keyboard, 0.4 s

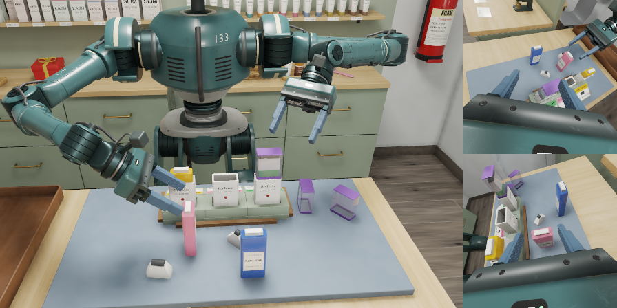R -111 478 615, 79 61 4, 6 0 -100, 70. L 130 392 728, -42 58 -70, -86 0 51, 80. Base. Camera 640, 0 52 85, 100 0 0

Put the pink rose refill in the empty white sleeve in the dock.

L> d68 f3 w6 k2 e14 j2
